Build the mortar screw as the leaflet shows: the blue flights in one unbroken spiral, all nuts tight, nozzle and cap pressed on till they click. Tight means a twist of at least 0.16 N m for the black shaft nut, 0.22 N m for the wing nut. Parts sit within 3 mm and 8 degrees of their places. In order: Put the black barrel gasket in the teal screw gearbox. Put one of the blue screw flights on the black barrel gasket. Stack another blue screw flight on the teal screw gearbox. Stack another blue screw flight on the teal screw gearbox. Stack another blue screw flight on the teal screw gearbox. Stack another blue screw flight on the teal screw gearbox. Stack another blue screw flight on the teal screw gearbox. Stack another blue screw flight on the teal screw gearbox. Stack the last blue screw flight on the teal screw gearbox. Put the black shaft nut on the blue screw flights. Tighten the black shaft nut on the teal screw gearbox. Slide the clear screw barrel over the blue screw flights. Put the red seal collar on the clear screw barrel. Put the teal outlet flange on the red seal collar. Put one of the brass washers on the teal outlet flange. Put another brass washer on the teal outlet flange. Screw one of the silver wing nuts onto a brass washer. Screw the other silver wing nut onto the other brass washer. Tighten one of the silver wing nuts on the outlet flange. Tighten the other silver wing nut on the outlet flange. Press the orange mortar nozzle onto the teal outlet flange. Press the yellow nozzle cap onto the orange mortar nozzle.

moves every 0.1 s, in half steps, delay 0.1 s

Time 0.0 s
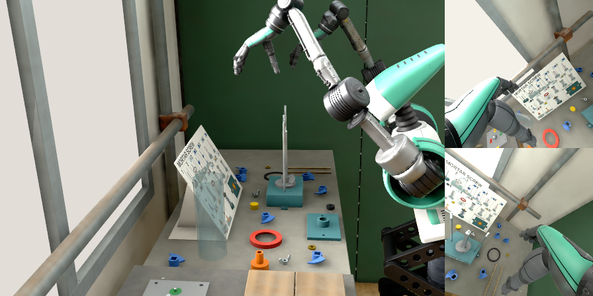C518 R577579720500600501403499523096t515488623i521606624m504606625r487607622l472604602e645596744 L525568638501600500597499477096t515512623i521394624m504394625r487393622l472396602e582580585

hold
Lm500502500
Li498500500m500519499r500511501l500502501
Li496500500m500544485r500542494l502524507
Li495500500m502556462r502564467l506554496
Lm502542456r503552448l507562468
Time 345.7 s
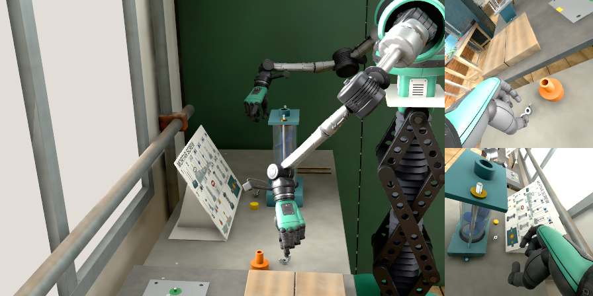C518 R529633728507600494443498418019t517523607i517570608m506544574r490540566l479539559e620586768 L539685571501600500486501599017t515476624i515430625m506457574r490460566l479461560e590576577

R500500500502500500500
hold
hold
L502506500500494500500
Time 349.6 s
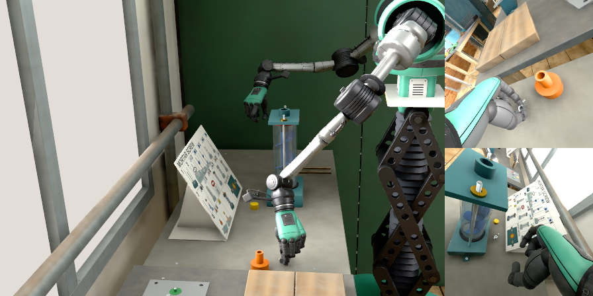C518 R529633728507600494444499417020t517522608i517571609m506544574r490540566l479539559e620586767 L540694571501600499481501598002t515466624i517442626m506456566r490460559l479460553e589582584

Rt498469512i499529509
Rt499476504 Lt502483494m500499498r499499499l500499499
Rt497488499i501508499
Rt499496499
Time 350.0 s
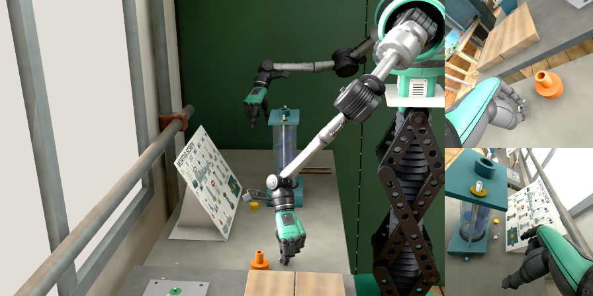C518 R529633728507600494444499417067t516492624i515604624m506544574r490540566l479539559e620586767 L540694571501600499481501598002t515466624i517442626m506456563r490459557l478459551e589582584

Rt499498499 Lr500498499
Rt499503501i500497501 L500496500
Rt500509501i500492501 L500478502
Rt500514501i500489501 L499456506500502500500
Rt500512500i500488500 L501432522500508500500
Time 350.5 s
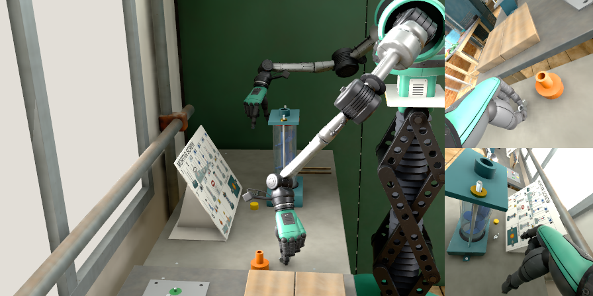C518 R529633728507600494444499417067t515491624i515602625m506544574r490540566l479539559e620586767 L540692571501600499481501598002t515466624i517442626m506455563r490457556l478459551e589581582

Ri500487500 L502416543500516500500
Ri500487500 L505408567500526500500
Rt500502498i500487500 L506406587500534500500
Rt500507499i500487500 L507408599500538500500e499460478
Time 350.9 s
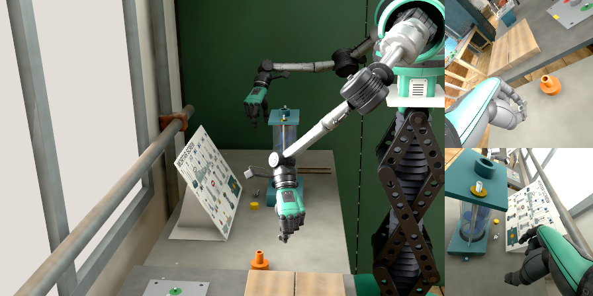C518 R529633728507600494444499417045t515504624i515583625m506544574r490540566l479539559e620586767 L541674581500600499495501600002t515466624i517442626m506455563r490457556l478459551e592569571

Rt500512500i500488500 L505412603500540498500
Rt500512500i500496500 L505414603500540498500
Rt500511500i500496500 L508416605500540500500
Rt500510500 L508416605500540500500t503483494
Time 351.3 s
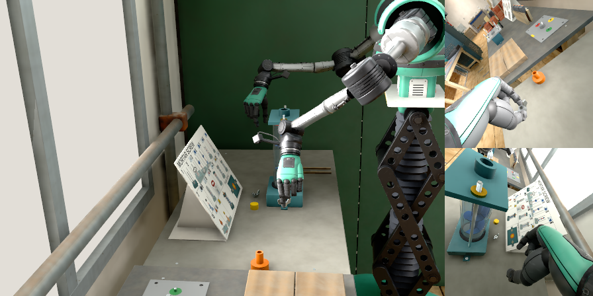C518 R529633728507600494444499417027t515516624i515572625m506544574r490540566l479539559e620587767 L542656602500600499523501597002t515466624i517442626m506455563r490457556l478459551e590564569

Rt500500499i500496500 L508416605501540498500
Rt500504499i500491498m500500497r500500498l500500498 L506414605501542498500e472484521
Rt500502500i499500500m499500500r500500501l500500501 L506416607500542500500e465484527
Rt500502500i500499500r500500501l500500501 L506416605500540500500
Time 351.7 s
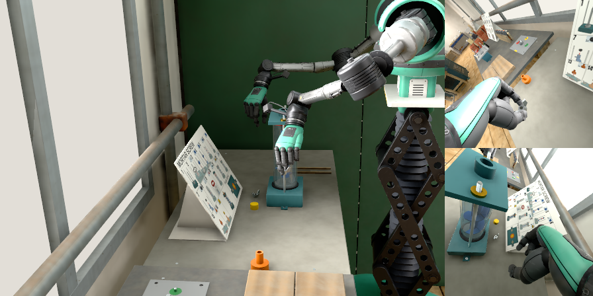C518 R529633728507600494444499417018t515521623i515565624m506544573r490540565l479539558e620586767 L544638623501600499550500587002t516466624i517442626m506455563r490457556l478459551e585561573

Rt500506500i500497500m500500499r500500499l500500499 L508418605500540500500
Rt500499500i500502500m500500501r499500500l500499500 L508414605500540500500
Rt500503500i500498500m501500500r500500499l500500499 L508416605500540500500
Rt500499501i500504501m500500502r500500501l500500501 L507418603500540500500e457480555
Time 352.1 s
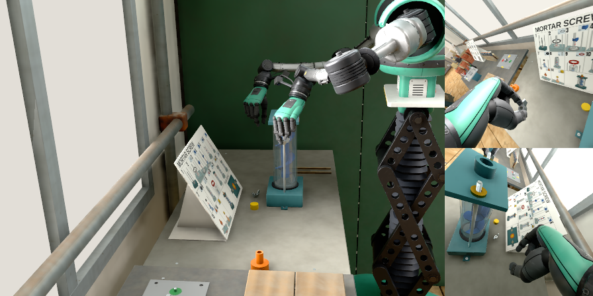C518 R529633728507600494444499417014t515525624i515565625m506543573r490540565l479539559e620587767 L546623642500600499570501572002t516466624i517442626m506455563r490457556l478459551e579560579

L507426601500540498500e458476557
L505438591500536500500e464478556
L506458579502530500500
L505484556502522500500
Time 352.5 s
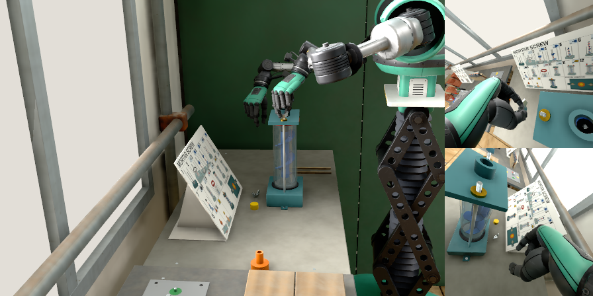C518 R529633728507600494444499417017t515524625i516569626m506543574r490540566l479539559e620586767 L547608663500600498587501550002t516466624i517442626m506455563r490457556l478459551e571556591

L504504534502514500500
L502510516
L501504504500502500500
hold
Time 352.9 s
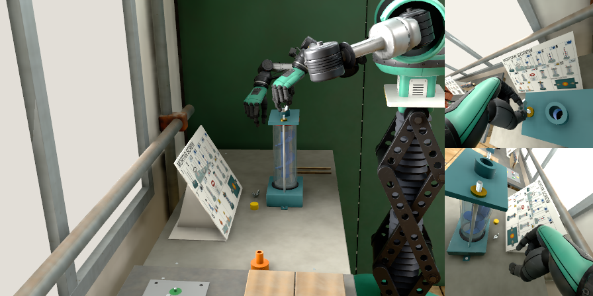C518 R529633728507600494444499417017t515524625i516569626m506543575r490540566l479539559e620586767 L548607671501600499592500540002t516466624i517442626m506455563r490457556l478459551e569556597

hold
L500500500
L500504500
L500506498
L501508498
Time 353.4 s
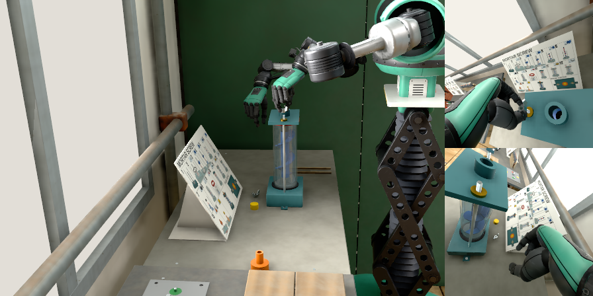C518 R529633728507600494444499417017t515524625i516569626m506543575r490540566l479539559e620586767 L548608671501600499592500540002t516466624i517442626m506455563r490457556l478459551e569556597

L501508498
L500508498
L500508500
L500508500
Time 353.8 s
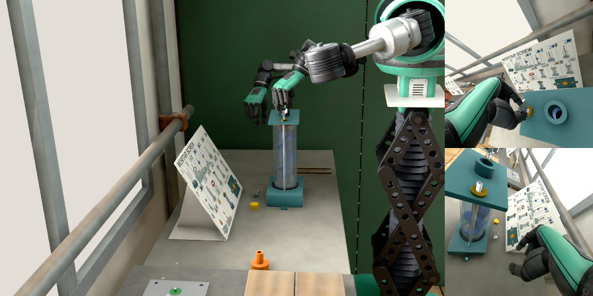C518 R529633728507600494444499417017t515524625i516569626m506543575r490540566l479539559e620586767 L548609671501600499592500540002t516466624i517442626m506455563r490457556l478459551e569557596

L500508500
L500510500
L500510500
L500508500
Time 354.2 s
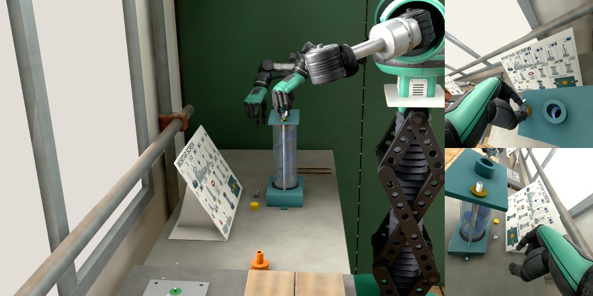C518 R529633728507600494444499417017t515524625i516569626m506543575r490540566l479539559e620586767 L548612671501600499592500540002t516466624i517442626m506455563r490457556l478459551e569558596

L500506500
L498504500
L500500500
hold
hold
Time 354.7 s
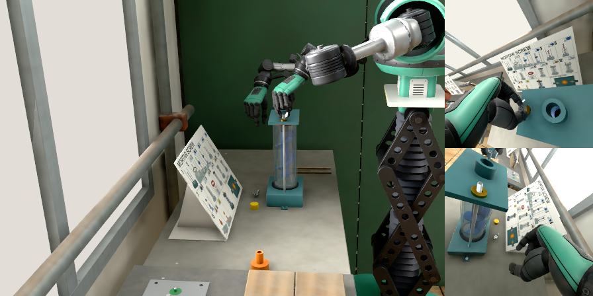C518 R529633728507600494444499417017t515524625i516569626m506543575r490540566l479539559e620586767 L548612671500600499592500540003t516466624i517442626m506455563r490457556l478459551e570558596

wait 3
L498500500t503483494i502515495
Lt502492498i501507498
L498502500t500501500i500499500
L498500500
L500498500t500501500i500498500
L502496501t500501500i500498500
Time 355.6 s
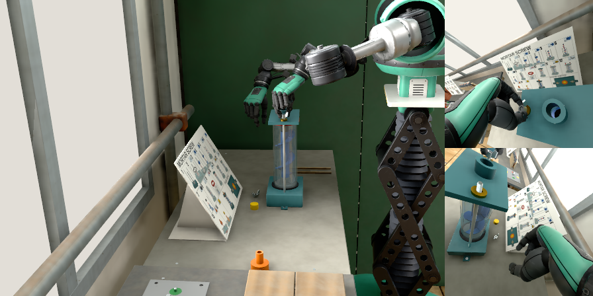C518 R529633728507600494444499417017t515524625i516569626m506543575r490540566l479539559e620586767 L548612671501600499592500540006t516469625i516441626m506455563r490457556l478459551e570558596

L505494503t500503500i499497500
L505492503t500509500i499491500m500500502r500501502l501502502
L505490505t500511500i499488500m500501507r500502506l501502505
L505492511502500500500t500508500m500501505r500502504l501502505
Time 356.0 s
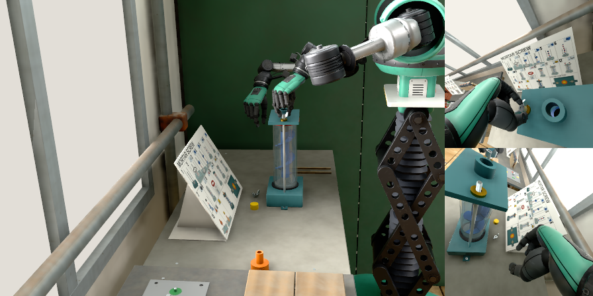C518 R529633728507600494444499417017t515524625i516569626m506543575r490540566l479539559e620586767 L549611671501600499592500540014t515474625i516435626m506455564r490458557l479460552e569558597

L503494520m500501507r500503504
L507498529m500500506r500502503l500500502
L516500535r500501503l500500502e486492538
L530500530r500500502e485482534
